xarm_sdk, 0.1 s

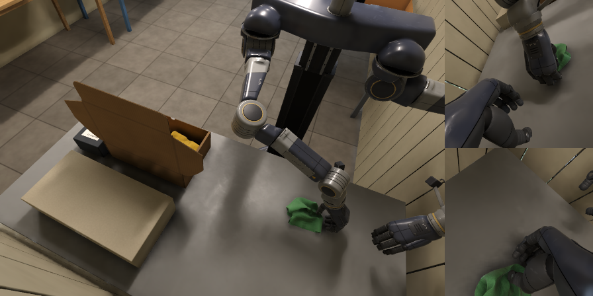R 410 209 805, -2 -27 -96, 3 96 -27, 22, tips 15 27 125, 21 64 126, 4 66 125, -13 65 122, -28 65 109. L 452 364 902, 0 0 -100, -53 85 0, 40, tips 15 -19 124, 21 -74 126, 4 -74 126, -12 -75 122, -27 -77 109. Base. Camera 858 -24 1642, -55 -21 -81, -40 92 4
right.set_servo_cartesian([409.5, 209.0, 805.0, -164.5, -0.3, 177.9])
right.set_gripper_position(197)
right.move_thumb(15.0, 27.5, 124.8)
right.move_index(21.2, 63.8, 126.1)
right.move_middle(4.2, 65.8, 125.2)
right.move_ring(-12.8, 64.9, 121.9)
right.move_little(-28.1, 65.5, 109.5)
left.set_servo_cartesian([451.8, 364.1, 902.3, -179.8, -0.3, -148.3])
left.set_gripper_position(353)
left.move_thumb(15.1, -19.3, 124.3)
left.move_index(21.0, -74.4, 125.6)
left.move_middle(4.1, -74.0, 125.6)
left.move_ring(-12.5, -74.9, 121.9)
left.move_little(-27.5, -77.1, 108.8)
base.move(0.0, 0.0, 0.0)

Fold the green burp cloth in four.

right.set_servo_cartesian([409.6, 213.3, 804.0, -167.2, -0.3, 177.9])
right.set_gripper_position(204)
right.move_thumb(15.0, 27.0, 124.3)
right.move_index(21.2, 65.4, 125.1)
right.move_middle(4.1, 65.7, 125.7)
right.move_ring(-12.8, 66.3, 121.9)
right.move_little(-27.2, 67.8, 109.3)
left.set_servo_cartesian([451.8, 364.4, 902.2, -179.8, -0.3, -148.3])
left.set_gripper_position(352)
left.move_thumb(15.2, -19.1, 124.3)
left.move_middle(4.1, -74.0, 125.5)
left.move_ring(-12.4, -75.0, 121.9)
left.move_little(-27.5, -77.3, 108.8)
base.move(-0.1, -0.1, 0.0)
